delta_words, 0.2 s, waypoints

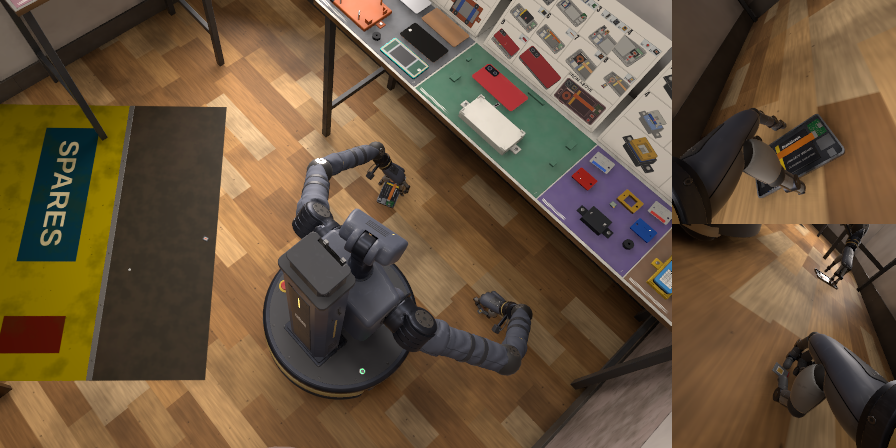R 647 2146 578, -4 100 -3, -63 0 78, 3, tips 18 33 106, 18 59 107, 7 43 69, -10 41 62, -21 40 56. L 316 2137 1101, -2 100 -4, -91 0 41, 92, tips 15 6 125, 23 -98 127, 6 -104 126, -10 -40 66, -21 -39 60. Base. Camera 2164, 3 92 40, 100 -4 0

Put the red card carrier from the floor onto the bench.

R close 2t500500499i500499499m500500501r500500500l500500500 L down 13 tipaway 1 ccw 1 tipright 1 close 2t500494501i500497499m500502500r500500499l500499499 B500500500
